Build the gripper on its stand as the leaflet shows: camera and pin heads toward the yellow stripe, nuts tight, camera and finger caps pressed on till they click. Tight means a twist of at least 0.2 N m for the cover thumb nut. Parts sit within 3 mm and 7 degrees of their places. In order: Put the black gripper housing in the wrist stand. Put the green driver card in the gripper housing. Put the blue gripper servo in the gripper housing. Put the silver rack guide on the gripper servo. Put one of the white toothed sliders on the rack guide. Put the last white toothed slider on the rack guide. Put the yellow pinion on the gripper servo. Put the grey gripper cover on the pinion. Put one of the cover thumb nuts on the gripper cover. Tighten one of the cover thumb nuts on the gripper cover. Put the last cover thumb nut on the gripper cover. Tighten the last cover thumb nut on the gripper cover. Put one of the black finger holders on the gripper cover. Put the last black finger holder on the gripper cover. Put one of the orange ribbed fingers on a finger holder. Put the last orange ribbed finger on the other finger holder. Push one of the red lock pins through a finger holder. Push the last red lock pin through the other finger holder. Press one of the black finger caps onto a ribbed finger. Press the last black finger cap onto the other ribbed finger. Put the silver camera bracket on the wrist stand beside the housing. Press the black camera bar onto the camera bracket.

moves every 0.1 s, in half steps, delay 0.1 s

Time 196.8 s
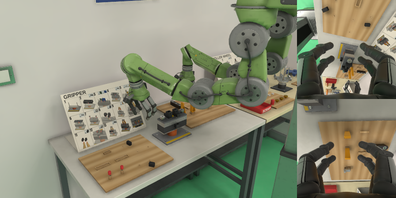C523 R555646611500600500442499581055t519464647i518536647m482536646r482465647e612597561 L494629517517596521424499565059t519538646i518463646m482462646r482537646e550588472

hold
R501516504
R501530504 L503498498
R501536502
R501532502
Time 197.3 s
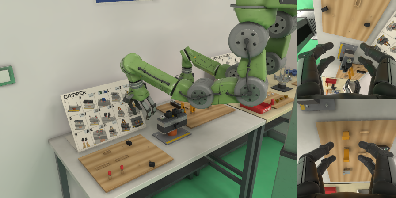C523 R554651613500600500442500581055t519464647i518536647m482536646r482465647e612599562 L493629518517596520424499565059t519538646i518463646m482462646r482537646e550588472

R502520499
R503508500500502500500
hold
hold
hold
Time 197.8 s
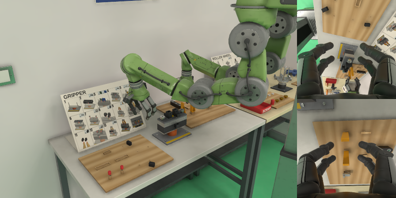C523 R554654613500600500442500582055t519464647i518536647m482536646r482465647e612600562 L493629518517596520424499565059t519538646i518463646m482462646r482537646e550588472

hold
R502498496
R502498496
hold
R502498499
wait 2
R503514498t500506500i500494500m500495500r500506500
R503530498t500511500i500489500m500489500r500511500
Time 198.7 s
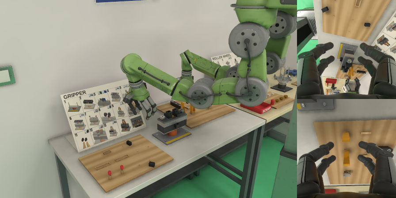C523 R554654613500600500442500582055t519465647i518535647m482536646r482465647e612600561 L493629518517596520424499565059t519538646i518463646m482462646r482537646e550588472

R503546498t500512500i500488500m500488500r500512500
R502552499t500512500i500488500m500488500r500512500
R502556499t500512500i500487500m500488500r500512500
R502552499t500512500i500487500m500488500r500512500
R502538499t500506500i500494500m500490500r500505500
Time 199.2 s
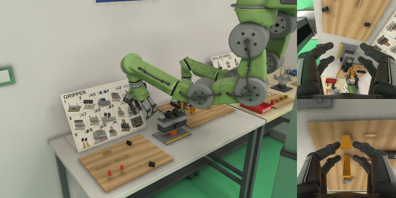C523 R555667612501600499442501582019t519483647i518518647m482519647r482482647e612604561 L493629518517596520424499565059t519538646i518463646m482462646r482537646e550588472

R502522499t500500499i500499499m500495500r500506500
Rt500505498i500492497m500497498r500505498
Rt500512495i500483493m500490494r500513494
R502498499t500517493i500476490m500482491r500519490
Rt500518492i500475488m500483491r500517491
